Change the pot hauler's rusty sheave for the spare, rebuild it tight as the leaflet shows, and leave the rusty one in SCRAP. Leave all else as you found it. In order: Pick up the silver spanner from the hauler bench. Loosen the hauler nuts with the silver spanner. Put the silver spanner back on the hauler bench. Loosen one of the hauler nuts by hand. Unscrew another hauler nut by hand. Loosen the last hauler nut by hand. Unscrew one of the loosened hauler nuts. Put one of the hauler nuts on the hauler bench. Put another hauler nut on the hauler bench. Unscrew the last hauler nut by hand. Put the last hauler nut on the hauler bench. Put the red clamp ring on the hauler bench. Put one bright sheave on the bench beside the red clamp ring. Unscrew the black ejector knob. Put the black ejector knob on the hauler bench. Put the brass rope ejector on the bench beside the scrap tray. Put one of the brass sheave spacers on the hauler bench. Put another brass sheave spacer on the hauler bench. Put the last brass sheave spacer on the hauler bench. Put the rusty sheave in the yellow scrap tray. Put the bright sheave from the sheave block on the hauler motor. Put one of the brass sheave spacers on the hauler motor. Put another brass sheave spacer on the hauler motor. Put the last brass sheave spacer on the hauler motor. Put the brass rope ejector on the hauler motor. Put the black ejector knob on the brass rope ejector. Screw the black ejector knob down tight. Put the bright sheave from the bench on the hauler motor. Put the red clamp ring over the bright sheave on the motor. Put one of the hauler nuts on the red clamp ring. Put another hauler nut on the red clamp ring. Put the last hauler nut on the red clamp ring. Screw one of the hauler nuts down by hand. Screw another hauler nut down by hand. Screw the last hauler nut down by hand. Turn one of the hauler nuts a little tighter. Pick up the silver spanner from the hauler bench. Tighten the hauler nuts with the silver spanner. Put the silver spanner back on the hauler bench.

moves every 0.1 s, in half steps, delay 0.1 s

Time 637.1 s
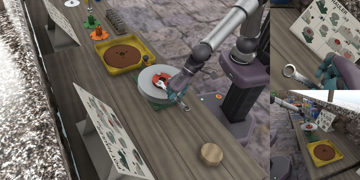C547 R548690413495600496421493439013t517527606i517568608m507544574r490540566l479539560e632601486

R482510527
Rt500499501
hold
hold
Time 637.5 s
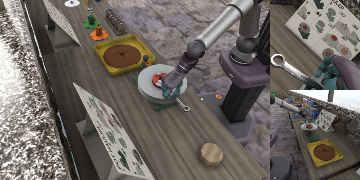C547 R544691419495600496421493439014t517526606i517568608m507544574r490540566l479539560e629602489

hold
Rt500505500i500495500
hold
Rt500500499i501495500
Ri501495500
